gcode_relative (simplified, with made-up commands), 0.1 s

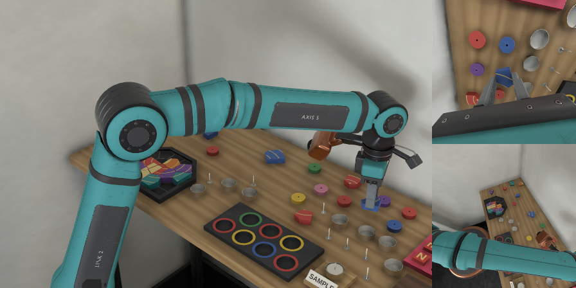R 701 -356 59, 0 0 -100, -94 -34 0, 34. Camera -423 -929 992, 61 58 -54, 67 -74 -3

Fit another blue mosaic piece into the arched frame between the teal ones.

G91 G1 X-18.2 Y11.9 Z2.9 A0.4 B0.1 C-0.6 S23.7
